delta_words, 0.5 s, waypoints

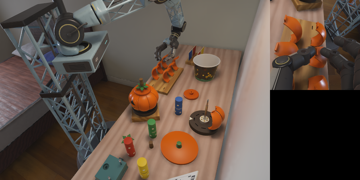R 127 670 1131, -51 64 -58, -83 -21 51, 10, tips 0 -11 175, 30 51 178, 0 23 178, -30 50 178. Base. Camera 818, -9 64 77, 99 14 0

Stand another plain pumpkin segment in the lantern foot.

R right 0 close 10t500500500i500501501m500481494r500500500 B500500500
